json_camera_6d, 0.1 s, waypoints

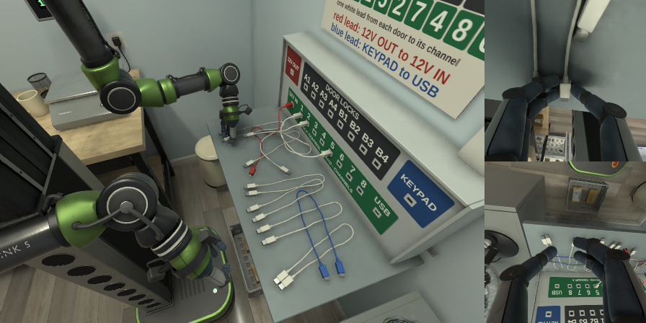R -44 200 476, 37 45 82, -50 -65 58, 23, tips 0 -21 146, 12 20 147, -12 20 147. L -55 -97 920, -12 65 75, 34 73 -59, 15, tips 0 16 146, 12 -18 147, -12 -15 147. Base. Camera 657, -5 -64 -76
{"right": {"position": [-0.044, 0.200, 0.476], "rotation": [-0.787, 0.616, 0.015, -0.496, -0.648, 0.578], "gripper": 0.023, "thumb": [0.000, -0.021, 0.146], "index": [0.012, 0.020, 0.147], "middle": [-0.012, 0.020, 0.147]}, "left": {"position": [-0.055, -0.097, 0.920], "rotation": [0.933, -0.185, 0.310, 0.341, 0.733, -0.588], "gripper": 0.015, "thumb": [0.000, 0.016, 0.146], "index": [0.012, -0.018, 0.147], "middle": [-0.012, -0.015, 0.147]}, "base": [0.000, 0.000, 0.000]}

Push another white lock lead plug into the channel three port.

{"right": {"position": [-0.043, 0.200, 0.476], "rotation": [-0.788, 0.616, 0.018, -0.496, -0.651, 0.575], "gripper": 0.023, "thumb": [0.000, -0.021, 0.146], "index": [0.012, 0.020, 0.147], "middle": [-0.012, 0.020, 0.147]}, "left": {"position": [-0.056, -0.095, 0.921], "rotation": [0.933, -0.182, 0.312, 0.340, 0.734, -0.588], "gripper": 0.011, "thumb": [0.000, 0.015, 0.146], "index": [0.012, -0.011, 0.147], "middle": [-0.012, -0.014, 0.147]}, "base": [0.000, 0.000, 0.000]}
